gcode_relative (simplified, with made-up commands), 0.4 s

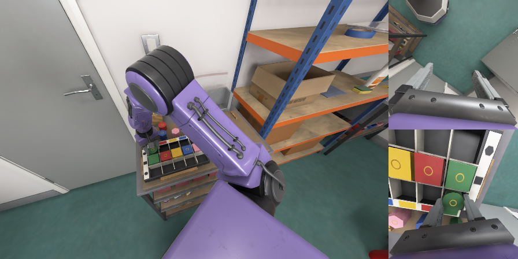R 515 -223 825, 0 0 -100, 17 99 0, 49. L 429 402 1100, 0 0 -100, 0 100 0, 94. Base. Head -50 47. Camera 101 -62 1379, 44 -53 -73, -77 -64 0

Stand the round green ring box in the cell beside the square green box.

T1 G91 G1 X0.0 Y0.0 Z0.0 A0.0 B0.0 C0.0 S58.6
